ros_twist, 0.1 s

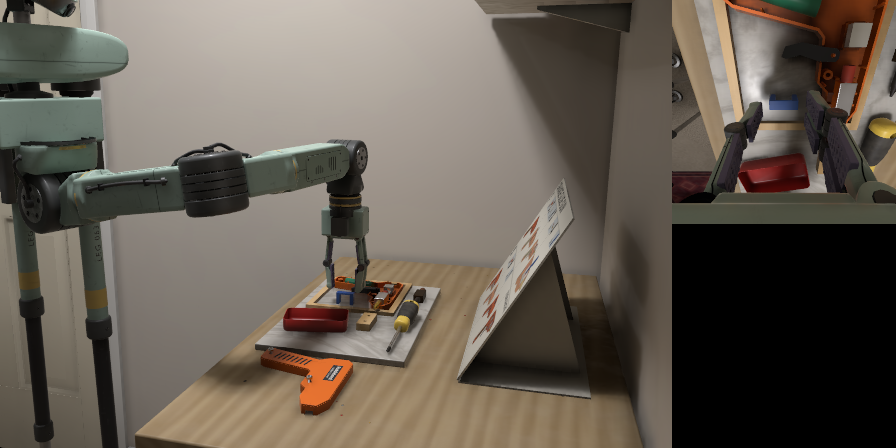R 575 384 63, 0 0 -100, 95 31 0, 48. Camera 1294 -687 449, -56 80 -21, 82 57 0

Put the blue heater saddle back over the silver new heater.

twist: {linear: {x: -0.001, y: -0.001, z: -0.048}, angular: {x: 0.01, y: -0.02, z: 0.00}}
gripper: {position: 0.045}
